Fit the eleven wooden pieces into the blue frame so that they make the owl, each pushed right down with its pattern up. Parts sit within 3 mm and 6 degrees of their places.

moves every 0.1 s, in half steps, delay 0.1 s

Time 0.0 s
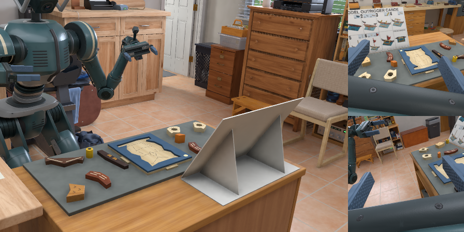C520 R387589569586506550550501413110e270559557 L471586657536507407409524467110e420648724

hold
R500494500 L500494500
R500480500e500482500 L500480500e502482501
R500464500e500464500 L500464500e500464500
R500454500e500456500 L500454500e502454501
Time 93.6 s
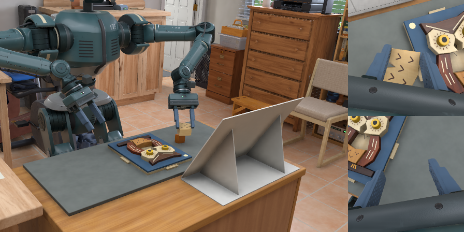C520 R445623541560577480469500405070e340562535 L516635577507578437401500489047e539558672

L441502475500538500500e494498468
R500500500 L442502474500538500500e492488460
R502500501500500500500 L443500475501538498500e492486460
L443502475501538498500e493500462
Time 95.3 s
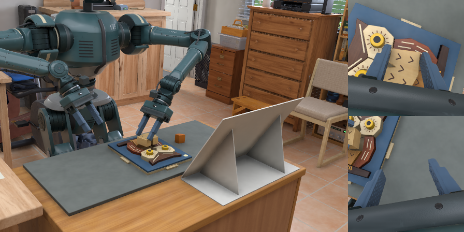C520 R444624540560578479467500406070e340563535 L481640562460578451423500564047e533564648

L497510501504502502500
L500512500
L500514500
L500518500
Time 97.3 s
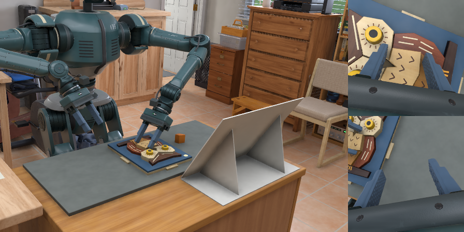C520 R444624540560578479467500406070e340563535 L481648562459577452424499564057e532569647

L507478508502502501500
L523468521501508498500
L545472544501518498500
L563480560501524498480
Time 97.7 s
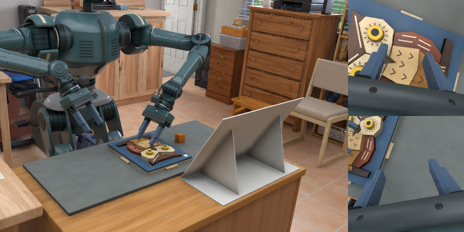C520 R444624540560578479467500406070e340563535 L484643565457578455427499568057e535569655

L572488570501526498500
L574492570501526498500
L572496570501526498500e509504564
L570500569501526498500e506500553
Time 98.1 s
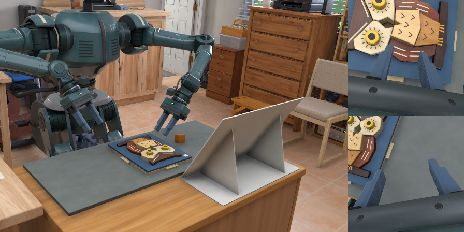C520 R444624540560578479467500406070e340562535 L500640580450579464440500580037e539571671

L563502560501524498500
L549504548501520498500
L534506534501514498500
L521508520501508498500
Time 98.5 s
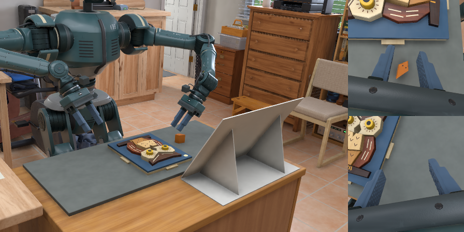C520 R444624540560578479467500406070e340563535 L512641592446579472454500589037e539572678

hold
hold
hold
hold
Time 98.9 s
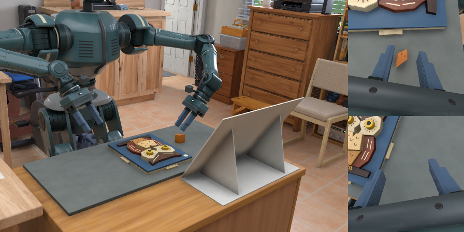C520 R444624540560578479467500406070e340563535 L514641594446580473456500590037e539572679

L499510497500496500500
L500520496501492498500
L500528496503492499500
L499528497
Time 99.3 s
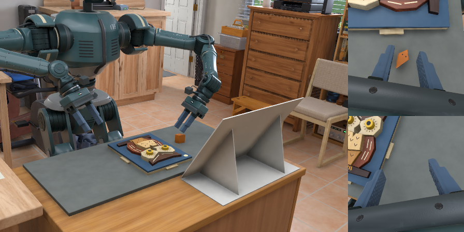C520 R444624540560578479467500406070e340563535 L514644593447580472453500588037e539574678

L500520500
L500510500
L500504500
hold
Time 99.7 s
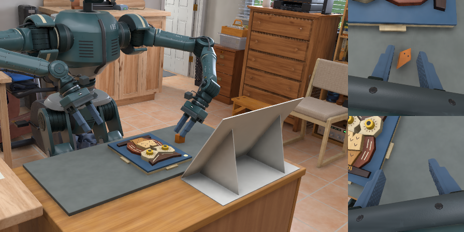C520 R444624540560578479467500406070e340563535 L514648593447580472452499588037e539575677

L500500500500500500463
hold
hold
hold
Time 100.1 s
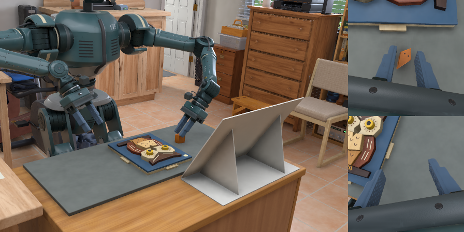C520 R444624540560578479467500406070e340563535 L514648593447580472452499588021e539575677

hold
hold
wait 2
L500478500
L498458499498498499500
